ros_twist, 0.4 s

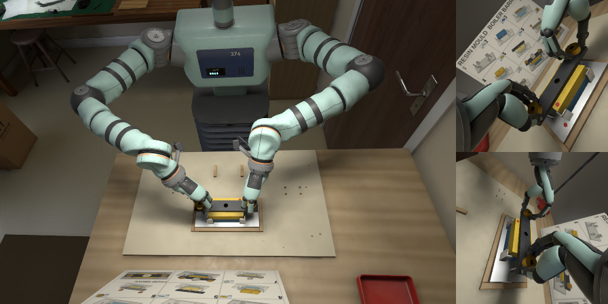R 567 -70 975, -1 0 -100, 53 85 0, 18, tips 10 24 104, 21 52 104, 6 57 104. L 568 71 976, 0 0 -100, -96 26 0, 18, tips 11 -26 103, 21 -55 105, 4 -58 105. Base. Camera 907 63 1683, -59 -7 -81, -2 100 -7

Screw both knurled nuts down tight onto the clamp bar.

right_twist: {linear: {x: 0.001, y: 0.001, z: 0.001}, angular: {x: -0.01, y: -0.01, z: -0.35}}
right_gripper: {position: 0.003}
right_thumb: {thumb_x: 0.005, thumb_y: -0.001, thumb_z: 0.002}
right_index: {index_x: 0.000, index_y: 0.000, index_z: 0.000}
right_middle: {middle_x: 0.000, middle_y: 0.000, middle_z: 0.000}
left_twist: {linear: {x: -0.001, y: 0.001, z: 0.000}, angular: {x: 0.00, y: 0.00, z: 0.00}}
left_gripper: {position: 0.003}
left_thumb: {thumb_x: 0.000, thumb_y: 0.000, thumb_z: 0.000}
left_index: {index_x: 0.000, index_y: 0.000, index_z: 0.000}
left_middle: {middle_x: 0.000, middle_y: 0.000, middle_z: 0.000}
cmd_vel: {linear: {x: 0.000, y: 0.000}, angular: {z: 0.000}}
